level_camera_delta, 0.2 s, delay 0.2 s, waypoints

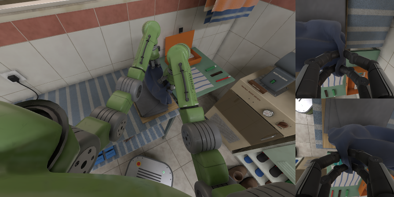R 127 514 436, 2 98 21, -57 -16 81, 0, tips 17 -5 144, 18 11 143, -18 16 145, -18 2 144. L 38 511 623, 9 97 20, -42 -15 89, 1, tips 19 2 143, 18 -14 144, -18 -21 146, -18 -6 142. Base. Camera 1541, 0 83 55, 100 0 0

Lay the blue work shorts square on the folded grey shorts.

R466517484502500498500t501524485i500466478m500461475r500536470 L466518484497500499499t499479487i500534480m500541477r500468474 B500500499
